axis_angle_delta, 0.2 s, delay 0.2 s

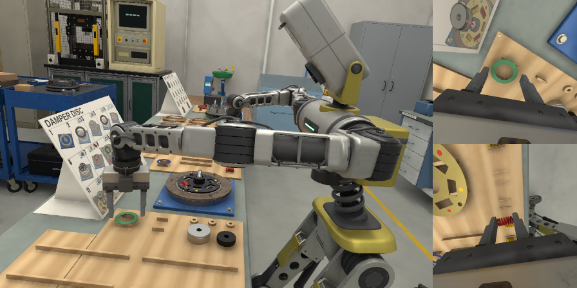R 282 -428 47, 0 0 -100, -100 2 0, 33. L 593 107 33, 0 0 -100, -98 -19 0, 68. Base. Camera 412 813 457, -5 -95 -30, -100 3 8

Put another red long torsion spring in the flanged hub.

right position: 2.8 10.3 2.0; rotation: 0.00 0.00 1.00 15.8; gripper: 2.4
left position: 0.0 0.0 0.0; gripper: 6.8
base: 0.0 0.0 0.0
